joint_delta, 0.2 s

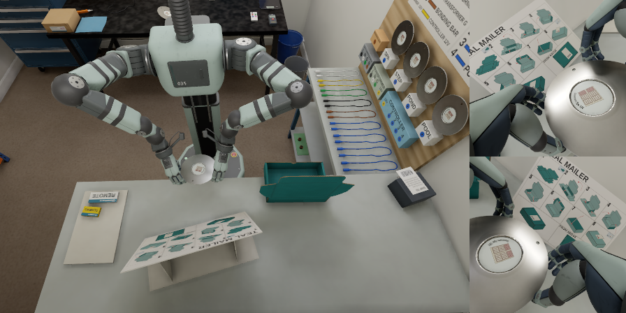R joints 118 23 35 130 21 39 -7, 428 -69 971, -3 28 -96, 99 12 0, 45, tips 3 9 104, 17 69 106, 3 64 105, -11 60 102. L joints 99 36 61 130 44 44 -11, 423 63 969, -2 -28 -96, -99 10 -1, 60, tips 3 -2 103, 17 -75 105, 4 -74 105, -10 -69 102. Torso joints 830. Base. Camera 882 107 1874, -50 5 -86, 9 100 0

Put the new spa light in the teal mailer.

R501496504501502501510485t510505501i501498500m500500500r500499501 L502493503501506501514497t510498501i501501500m500500500r500500500 B502560494
